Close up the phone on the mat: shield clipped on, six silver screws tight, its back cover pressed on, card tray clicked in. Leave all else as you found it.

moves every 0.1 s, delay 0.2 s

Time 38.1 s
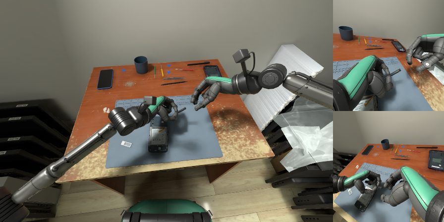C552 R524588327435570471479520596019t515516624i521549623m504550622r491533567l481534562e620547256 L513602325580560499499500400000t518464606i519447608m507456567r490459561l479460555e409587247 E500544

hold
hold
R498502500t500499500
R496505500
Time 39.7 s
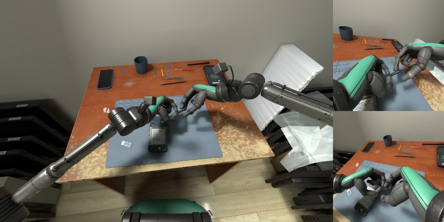C552 R517595326435570471479520596020t515515624i521549623m504550622r491533567l481534562e616552259 L513602325580560499499500400000t518464606i519447608m507456567r490459561l479460555e409587247 E500544

Rt499507500
Ri501499500
Rt499507500
Rt500507500i501498500
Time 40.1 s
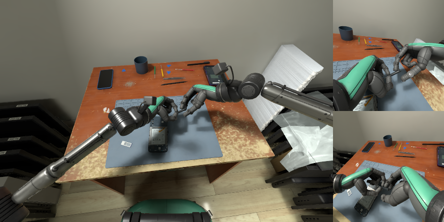C552 R517595326435570471479520596016t514520625i520550623m504550622r491533567l481534562e616552259 L513602325580560499499500400000t518464606i519447608m507456567r490459561l479460555e409587247 E500544

Rt501507500
Ri499498499
Ri499499499
Ri499501500
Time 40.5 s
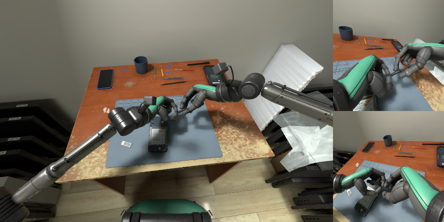C552 R517595326435570471479520596007t515528625i521548623m504550622r491533567l481534562e616552259 L513602325580560499499500400000t517465606i519447608m507456567r490459561l479460555e409587247 E500544

Ri500502500
Ri500503501
hold
Ri501500500
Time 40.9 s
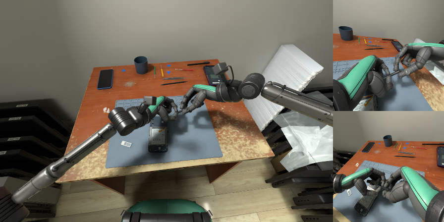C552 R517595326435570471479520596007t515528625i520550623m504550622r491533567l481534562e616552259 L513602325580560499499500400000t518464606i519447608m507456567r490459561l479460555e409587247 E500544

Ri500498500
Rt499504500i500497498m500498498
hold
Rt500505500i500498499
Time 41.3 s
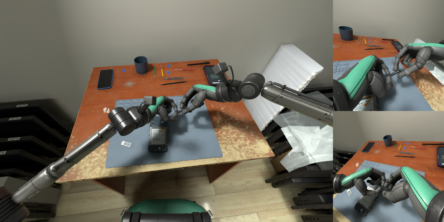C552 R517595326435570471479520596005t515530625i521549622m504549621r491533567l481534562e616552259 L513602325580560499499500400000t518464606i519447608m507456567r490459561l479460555e409587247 E500544

Rt500505500i500496498
Ri500495498
Rt500504500i499495497m500499499
Rt501506499m501498499
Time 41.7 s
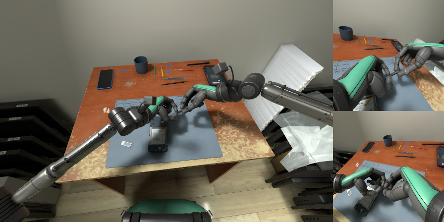C552 R517595326435570471479520596000t514533625i521547621m504549620r491533567l481534562e616552259 L513602325580560499499500400000t518464606i519447608m507456567r490459561l479460555e409587247 E500544

Rt501508499i499499499m501497499
Rt502510498i500501501
Rt502511497i500503502m500497499
hold
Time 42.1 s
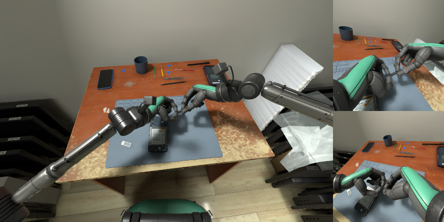C552 R517595326435571471479520596000t515534626i520544619m505551621r491533567l481534562e617552259 L513602325580560499499500400000t517465606i519447608m507456567r490459561l479460555e409587247 E500544

hold
Rt500501499i501503502 Lt500499500i500501499
Rt499501498 Lt500501500i500500499
Ri500501501m500498499 Li500499500
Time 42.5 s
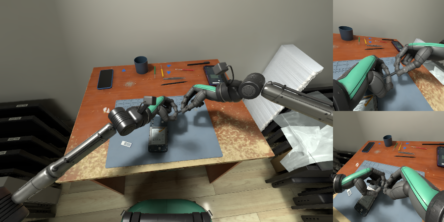C552 R517595326435570471479520596000t515535625i521547621m505550622r491533567l481534562e617552259 L513602325580560499499500400000t517465606i519447608m507456567r490459561l479460555e409587247 E500544

Rt498503498m500499500 Lt500502500i500498500
Rt498506498i500498499 Lt500503500i500497500
Rt497506499m500500501 Lt500504500i499497500
Lt500508501i499490500m500500502r500500502l500500502
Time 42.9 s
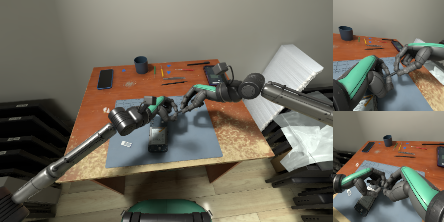C552 R517595326435570471479520596000t515534624i521548622m504550622r491533567l481534562e616552259 L513602325580560499499500400001t517467606i519445608m507456568r490459561l479460555e409587247 E500544

Rt501503501i500499500 Lt500506500i499491500m500501504
Rt501504500m500498499 Lt500504500m500501505r500500502
Rt502505500 Lt500499500m500500504r500500502l500500502
Rt501506499 Lt500498500
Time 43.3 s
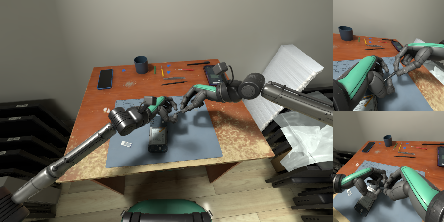C552 R517595326435570471479520596000t515535625i521547622m504552623r491533567l481534562e616552259 L513602325580560499499500400012t517474606i518436608m507457571r490459563l479460557e409587247 E500544

Lt500498500r500500502
Rt499505498 Lm500500501l500501501
hold
L498498500r500501501
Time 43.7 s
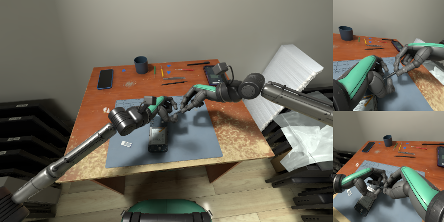C552 R517595326435570471479520596000t516536625i521547622m504552623r491533567l481534562e616552259 L513602325580560499499500400011t517472606i518435608m507456574r490459565l478460558e409587247 E500544

L494495500l501500501
L489491500
L484488499
L483487499
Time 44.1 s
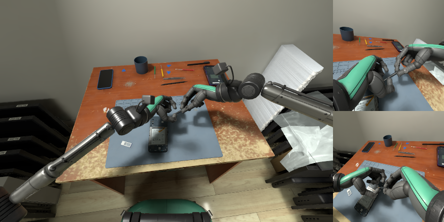C552 R517595326435570471479520596000t516536625i521547622m504552623r491533567l481534562e616552259 L511601325580560499499500400011t517471606i518435608m507456574r490460566l479461559e407586247 E500544

L486489500
L492493500
R500500500 L496496500
hold
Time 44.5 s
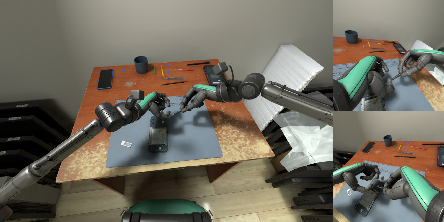C552 R517595326435570471479520596000t516536625i521547622m504552623r491533567l481534562e617552259 L505596325580560499499500400011t517471606i518435608m507456574r490460566l479461560e403582246 E500544

hold
hold
L489498500
L477496500501500500500
L464494501502500501500
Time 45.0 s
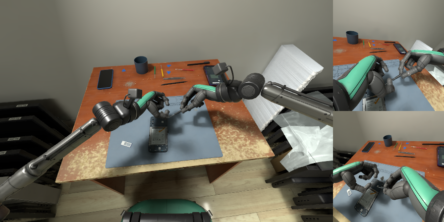C552 R517595326435570471479520596000t516536625i521547622m504552623r491533567l481534562e616552259 L505596325580560499499500400011t517471606i518435608m507456574r490460566l479461560e401581246 E500544

L460494503504500503500
L466496506508500506500
L476499509512500509500
R497499499499502497500 L484501511515500511500
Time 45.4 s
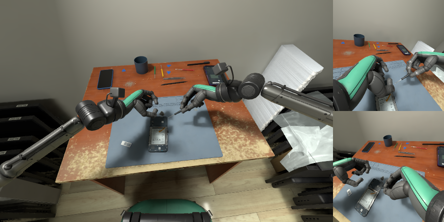C552 R517595326435570471479520596000t516536625i521547622m504552623r491533567l481534562e616552259 L491594326578562502499504400011t517471606i518435608m507456574r490460566l479461560e390572242 E500544

R493497498498505493500 L486502512516500512500e496496498
R488495497497507488500e491497516 L486503511516501512500e497498497
R485494497497510485500e486497523 L486502511516501512500e499500496
R483494497497511484500 L486503511516500512500e501503494
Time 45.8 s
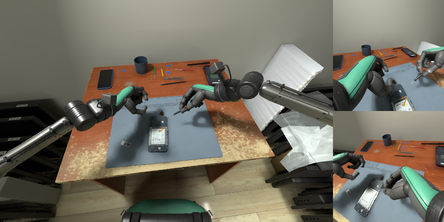C552 R515594326438574473485523596000t516536625i521547622m504552623r491533567l481534562e615551263 L483595331568572515497524403011t517471606i518435608m507456574r490460566l479461560e388570241 E500544

R483494497496511484500 L487503511516500512500
R483493498496511484500 L487503511516500512500
R483493497496511483500 L486503511516500512500
R482494497496511483500 L486504511516500512500
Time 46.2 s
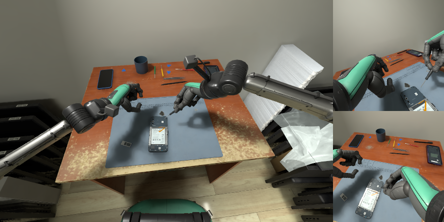C552 R510592325452584477505529596000t516536625i521547622m504552623r491533567l481534562e606551274 L478597336556577531490544411011t517471606i518435608m507456574r490460566l479461560e389571238 E500544

R482495497496511483500 L487503511516500512500
R483495497496511483500 L487503511516500512500
R483495497496511483500 L486504511516500512500
R482495497496511484500 L486504511516500512500
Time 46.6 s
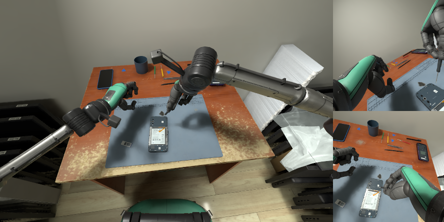C552 R503590324469593479527530592000t516536625i521547622m504552623r491533567l481534562e590549286 L471598342543576549481560422011t517471606i518435608m507456574r490460566l479461560e391575235 E500544

R481497497496510485500e457485520 L486505511516500512500
R480503497497507489500e464482516 L487506511515500511500
R479509499499504494500e471483511 L488509510514500510500
R478515499500501498500e476489507 L492514507510500507500
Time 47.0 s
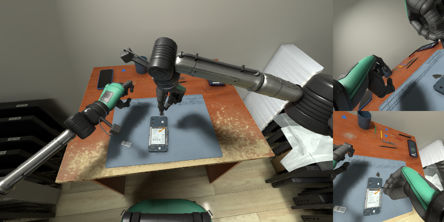C552 R497589323486596477546527585000t516536625i521547622m504552623r491533567l481534562e573544294 L465599347531569565470572437011t517471606i518435608m507456574r490460566l479461560e396580231 E500544

R478516500e479496504 L496516503505500504500
R482515500500500500500 L499512501502500502500
R487511500
R493506499 L500500500
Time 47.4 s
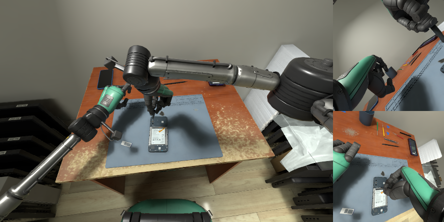C552 R488595323489597477548526584000t516536625i521547622m504552623r491533567l481534562e564542297 L462605350525564573463576446011t517471606i518435608m507456574r490460566l479461560e402586228 E500544

R497502499
hold
hold
R493498500500496490500
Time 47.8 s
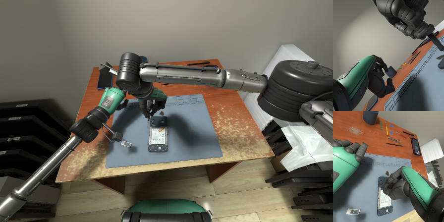C552 R486597323489597477549526584000t516536625i521547622m504552623r491533567l481534562e562543296 L462605350525564573463576447011t517471606i518435608m507456574r490460566l479461560e402586228 E500544

R488497499500491482500e461481504
R492496498501486484500e473475504
R503496499501481493500e502480503
R507498499501469499500e522488502
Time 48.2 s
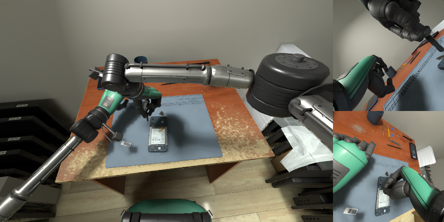C552 R483597323508597477543518589000t516536625i521547622m504552623r491533567l481534562e552537298 L462605350525564573463576447011t517471606i518435608m507456574r490460566l479461560e402586228 E500544

R504499499500457501500e529495500
R500500499500450500500
R498500498500447500500
R499500498501446500500
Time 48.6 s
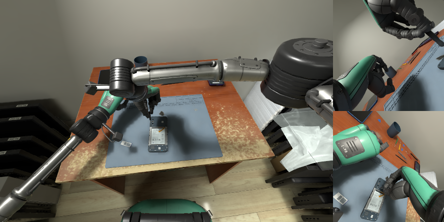C552 R485596323521597486483517597000t516536625i521547622m504552623r491533567l481534562e562534298 L462605350525564573463576447011t517471606i518435608m507456574r490460566l479461560e402586228 E500544

R500499498500446501500e533495495
R501499498500446501500
R501499498500446501500
R501500498500446501500
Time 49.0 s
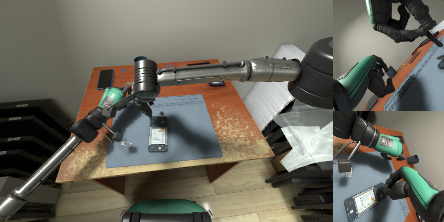C552 R485596322525597505421517559000t516536625i521547622m504552623r491533567l481534562e575532296 L462605350525564573463576447011t517471606i518435608m507456574r490460566l479461560e402586228 E500544

R501500498500447500500e513499496
R502500499500447500500
R502499500499446500500
R502500500499446500500
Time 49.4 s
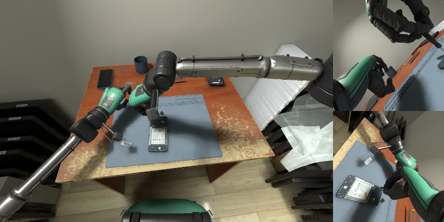C552 R486596322516597520402518491000t516536625i521547622m504552623r491533567l481534562e580532294 L462605350525564573463576447011t517471606i518435608m507456574r490460566l479461560e402586228 E500544

R502499499499446501500
R502500499500445501500e479510504
R502500500500445500500
R501500500501445500500
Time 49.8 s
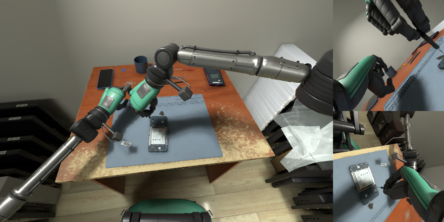C553 R486596322497597525435517426000t516536625i521547622m504552623r491533567l481534562e576537295 L462605350525564573463576447011t517471606i518435608m507456574r490460566l479461560e402586228 E500544

R501501500500450500500e468500506
R501500500500470500500
R501501501500493499500
R501501500500508499500
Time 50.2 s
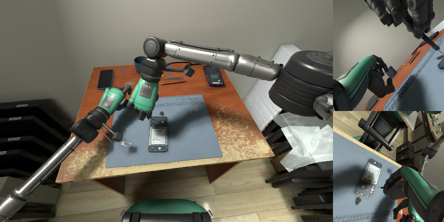C552 R486597322485597520483517403000t516536625i521547622m504552623r491533567l481534562e565538297 L462606350525564573463576446011t517471606i518435608m507456574r490460566l479461560e402586228 E500544

R500501500500512500500
R499501499501511500500
R499501500500509500500
R500500500500505500500
